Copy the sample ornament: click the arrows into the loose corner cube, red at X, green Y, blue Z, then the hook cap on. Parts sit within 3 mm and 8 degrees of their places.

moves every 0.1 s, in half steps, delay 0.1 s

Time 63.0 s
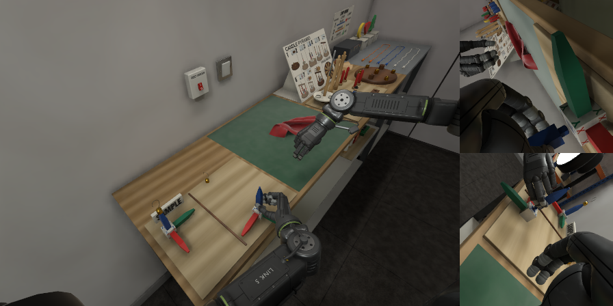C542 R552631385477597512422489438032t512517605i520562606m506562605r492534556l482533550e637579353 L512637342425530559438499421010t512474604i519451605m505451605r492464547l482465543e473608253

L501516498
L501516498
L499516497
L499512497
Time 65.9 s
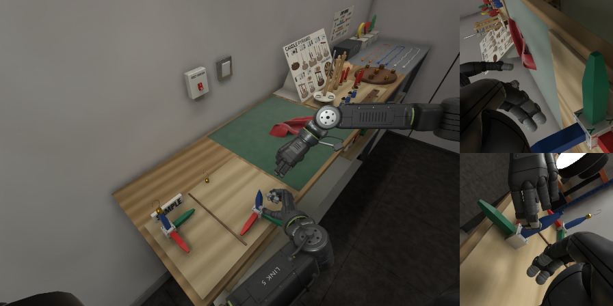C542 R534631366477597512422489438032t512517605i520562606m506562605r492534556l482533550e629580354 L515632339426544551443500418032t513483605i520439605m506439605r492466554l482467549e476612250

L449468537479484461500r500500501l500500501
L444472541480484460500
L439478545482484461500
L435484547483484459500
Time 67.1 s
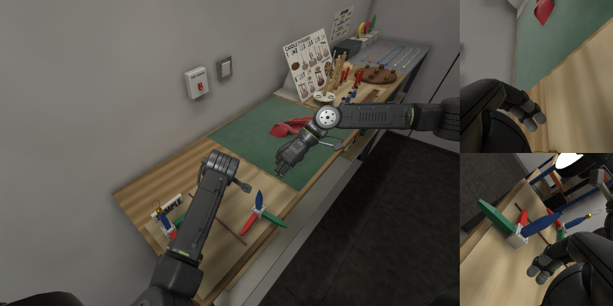C542 R534631366477597512422489438032t512517605i520562606m506562605r492534556l482533550e629580354 L480630364474595514471506404032t513483605i520439605m506439605r492466555l482467550e468598264

L428512547494486456500
L436512543497486460500
L445512536498488466500
L460510527497490475500
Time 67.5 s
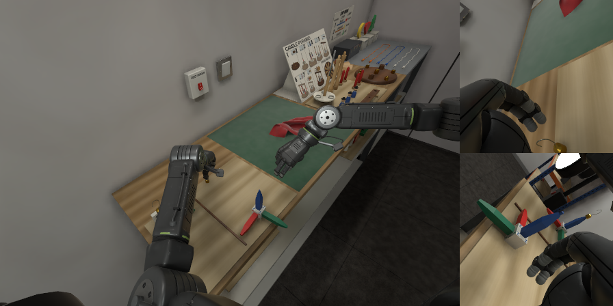C542 R534631366477597512422489438032t512517605i520562606m506562605r492534556l482533550e629580354 L471632371495599509480508402032t513483605i520439605m506439605r492466555l482467550e469596270

L475506517499494483500
L489502507
hold
L499500497500500500500
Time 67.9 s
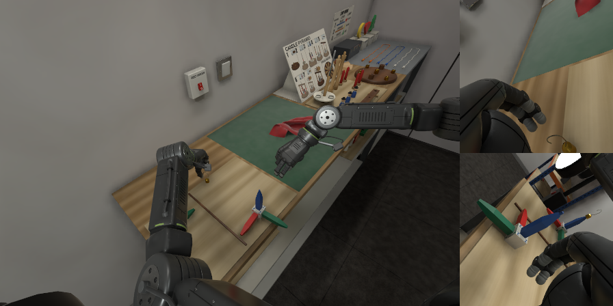C542 R534631366477597512422489438032t512517605i520562606m506562605r492534556l482533550e629580354 L466633374505600508484509402032t513483605i520439605m506439605r492466555l482467550e471595275

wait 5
L504498498
hold
hold
hold
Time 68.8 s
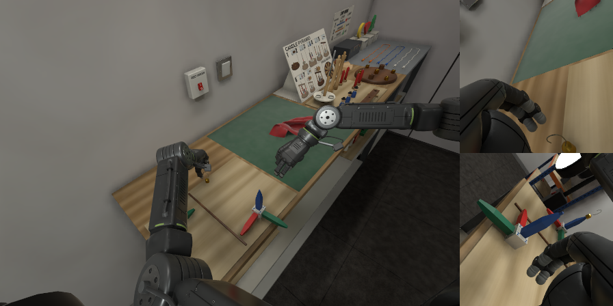C542 R534631366477597512422489438032t512517605i520562606m506562605r492534556l482533550e629580354 L466633374505600508484509402032t513483605i520439605m506439605r492466555l482467550e471595275

L502504504
L505512510
L507526516
R503500499 L506538518
L504546512
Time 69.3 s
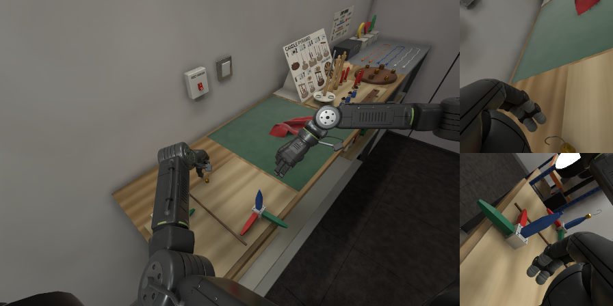C542 R534631366477597512422489438032t512517605i520562606m506562605r492534556l482533550e629580354 L467636376505600508484509402032t513483605i520439605m506439605r492466555l482467550e473595278

L503548507
L502546501
L501544498
L502536497
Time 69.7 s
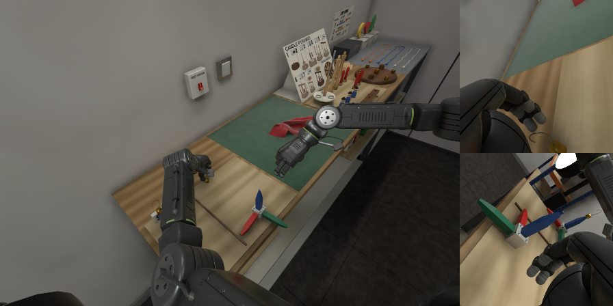C542 R534631367477597512422489438032t512517605i520562606m506562605r492534556l482533550e630580354 L467644378505600508484509402032t513483605i520439605m506439605r492466555l482467550e476597279

L502526497
hold
hold
hold
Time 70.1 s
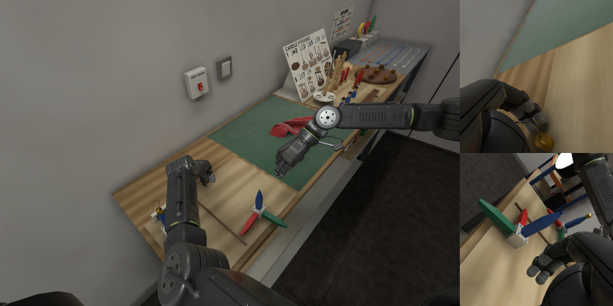C542 R534631366477597512422489438032t512517605i520562606m506562605r492534556l482533550e630580354 L467649378505600508484509402032t513483605i520439605m506439605r492466555l482467550e477598280

L501502498t500497500i500502500m500503500
Lt500492500i500508500m500509500
Lt500488500i500511500m500512500
Lt500487500i500511500m500508500
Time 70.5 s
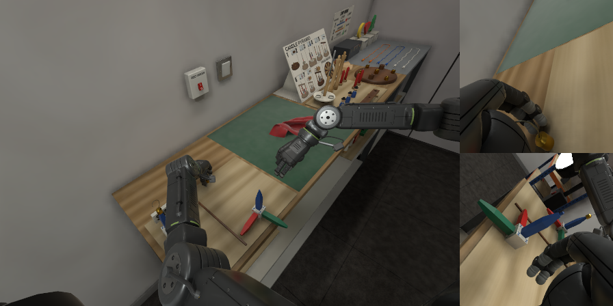C542 R534631366477597512423489438032t512517605i520562606m506562605r492534556l482533550e629580354 L467649378505600508484509402020t513478605i520445605m506446606r492466555l482467550e477598280

Lt500494499i499502500m500502499
Lt501489497i499505499m499506498r500500498l500500498
Lt501484494i499507497m499509496l501500498
Li499508497r500500497
